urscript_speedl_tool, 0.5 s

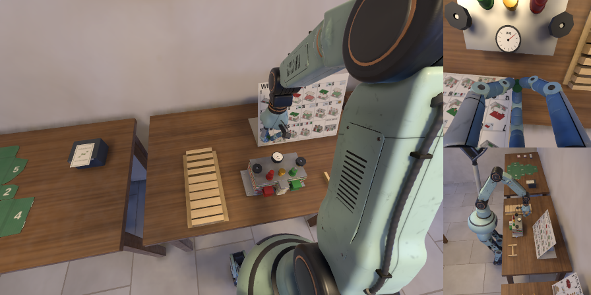R 183 568 430, 3 100 -3, -96 4 27, 10, tips 0 -13 145, 11 6 145, -12 7 145. Base. Head -10 56. Camera 754, 0 83 56, 100 0 0

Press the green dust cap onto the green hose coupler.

speedl(in_tool([0.130, -0.173, -0.013, -0.05, -0.06, -0.14]), a=5)
rq_move(255)
set_thumb([0.000, 0.000, 0.000])
set_index([-0.001, 0.002, 0.002])
set_middle([0.000, 0.000, 0.000])
set_base([0.000, 0.000, 0.000])
set_head([0.00, 0.00])
